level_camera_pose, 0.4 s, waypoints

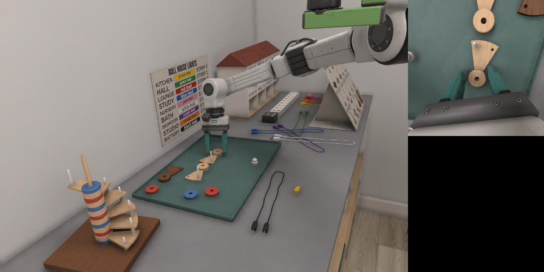R 2 475 1022, -4 98 -21, -98 0 20, 52. Base. Camera 509, -4 38 92, 100 10 0
R501619506496598479402500520052 B500500500

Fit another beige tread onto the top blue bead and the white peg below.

R501620506496598479402500519052
